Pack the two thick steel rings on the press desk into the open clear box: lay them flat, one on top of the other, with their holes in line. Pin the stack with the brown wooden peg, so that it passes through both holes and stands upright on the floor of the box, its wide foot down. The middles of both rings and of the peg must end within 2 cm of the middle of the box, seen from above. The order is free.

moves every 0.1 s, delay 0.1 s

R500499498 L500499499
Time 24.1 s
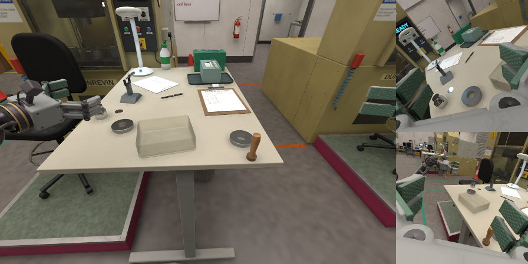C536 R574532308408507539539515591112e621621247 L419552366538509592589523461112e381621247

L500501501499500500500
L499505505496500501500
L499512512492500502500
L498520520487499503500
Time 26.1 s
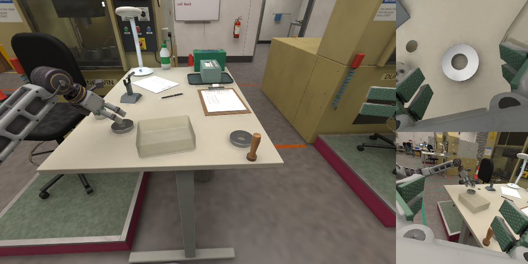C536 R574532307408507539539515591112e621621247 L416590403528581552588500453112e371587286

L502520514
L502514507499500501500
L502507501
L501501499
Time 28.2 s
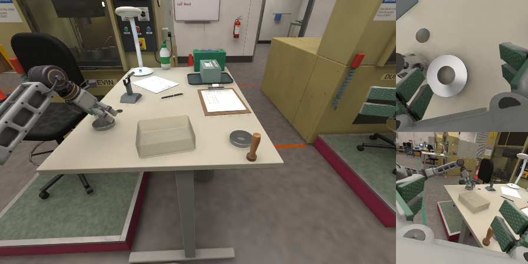C536 R574532307408507539539515591112e621621247 L398592410527583549588500452112e372584289

L488511505
L499508503
L503504500
L502500499
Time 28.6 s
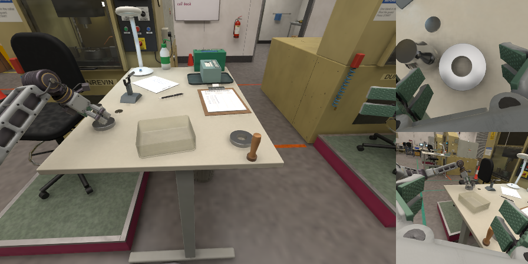C536 R574532307408507539539515591112e621621247 L393597413527583549588500452112e372585290

hold
hold
hold
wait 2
L502498498
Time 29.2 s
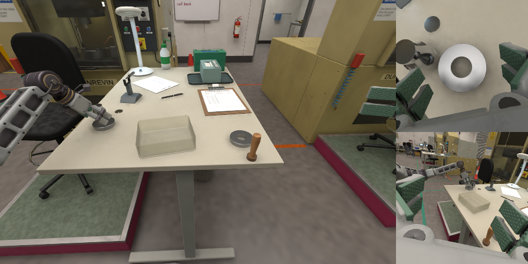C536 R574532307408507539539515591112e621621247 L393598413526583549588500453112e372585290

hold
hold
hold
L501500500500497500500e505505504
L502501502500494500500
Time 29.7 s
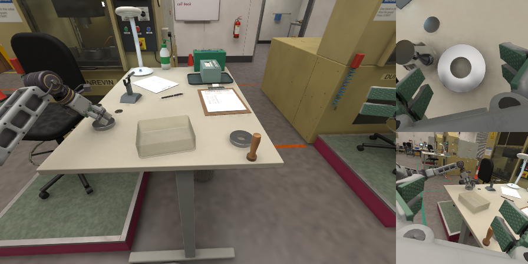C536 R574532307408507539539515591112e621621247 L393598413526583549588500453112e373586290

L503503503500490500500
L502502503501486500500
L501503502501483500500
L500502502500482500500
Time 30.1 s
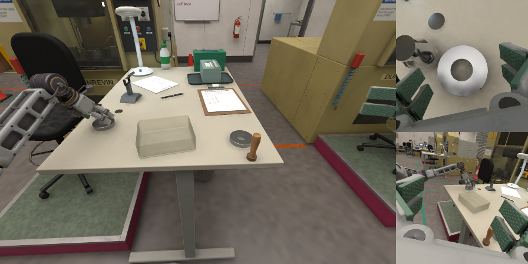C536 R574532307408507539539515591112e621621247 L394600415518583553595500469112e373587289

L500503502500482500500
L500503503500482501500
L500503502500483501500
L500503502501485500500
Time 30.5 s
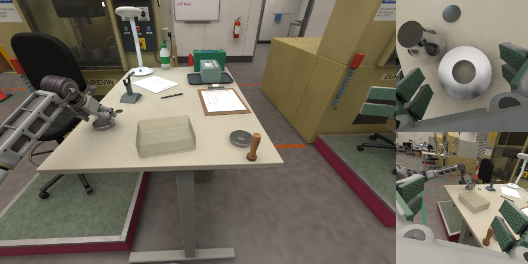C536 R574532307408507539539515591112e621621247 L394602416503583556600500495112e374588291

L500503502501490500500
L500504502500495500500
L500504502
L500505503
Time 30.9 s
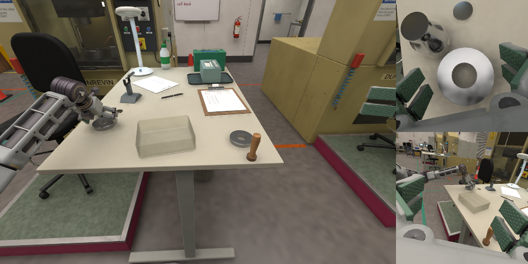C536 R574532307408507539539515591112e621621247 L394604418496583556600500508112e376589292

L500504503
L501503502
L500501500
hold
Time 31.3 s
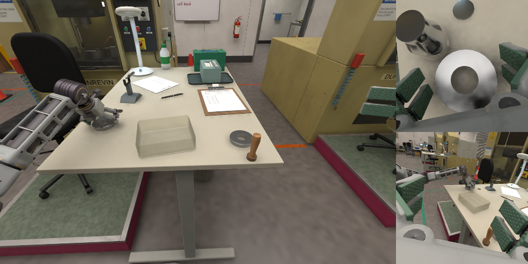C536 R574532307408507539539515591112e621621247 L394606419496583556600500508112e377590293

L500498498
L501498498500499500460
L501498499500499500460
L501498499500500500460
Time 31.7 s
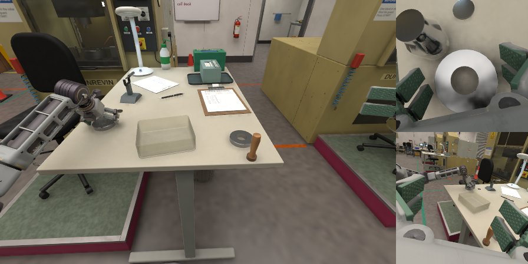C536 R574532307408507539539515591112e621621247 L393606419495583556600500509107e377590293

L500498499500501500460
L500498498500500500490
L500498498500500501490
L500499498500500501490
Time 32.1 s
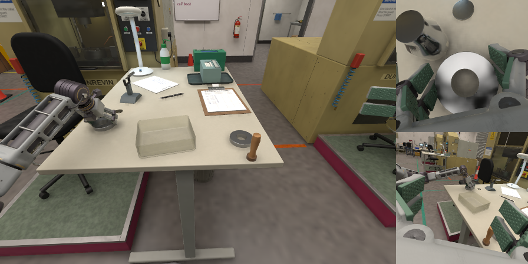C536 R574532307408507539539515591112e621621247 L393606419496583556600499509089e377590293

L500499498500500501490
L500499498500500501490
hold
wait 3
L500493499
